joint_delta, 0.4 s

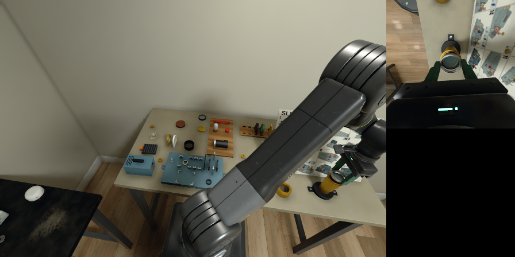R joints 52 50 72 0 58 32, 361 -497 139, -1 0 -100, 99 10 -1, 52. Torso joints 526. Base. Camera -88 11 751, 70 12 -70, 17 -99 0

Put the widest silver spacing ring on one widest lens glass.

R500507503500490500490 B500500500
